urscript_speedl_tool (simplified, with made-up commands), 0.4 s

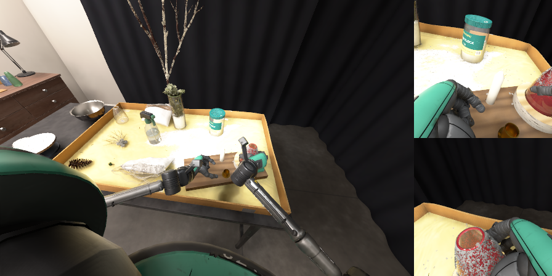R 199 503 406, -9 65 76, 99 -1 12, 68, tips 16 5 124, 21 87 125, 4 90 125, -13 88 122, -28 84 109. L 30 516 336, 75 66 9, 12 0 -99, 33, tips 15 -13 124, 15 -80 126, 6 -44 75, -10 -40 66, -21 -39 60. Base. Head 20 44. Camera 592, 0 70 72, 100 0 0

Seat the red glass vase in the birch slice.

right: speedl(in_tool([0.000, 0.000, 0.000, 0.00, 0.00, 0.00]), a=5)
right: rq_move(113)
right: set_thumb([0.000, 0.000, 0.000])
right: set_index([0.000, 0.000, 0.000])
right: set_middle([0.000, 0.000, 0.000])
right: set_ring([0.000, 0.000, 0.000])
right: set_little([0.000, 0.000, 0.000])
left: speedl(in_tool([0.000, 0.000, 0.000, 0.00, 0.00, 0.00]), a=5)
left: rq_move(166)
left: set_thumb([0.000, 0.000, 0.000])
left: set_index([0.000, 0.000, 0.000])
left: set_middle([0.000, 0.000, 0.000])
left: set_ring([0.000, 0.000, 0.000])
left: set_little([0.000, 0.000, 0.000])
set_base([0.000, 0.000, 0.000])
set_head([0.00, 0.00])
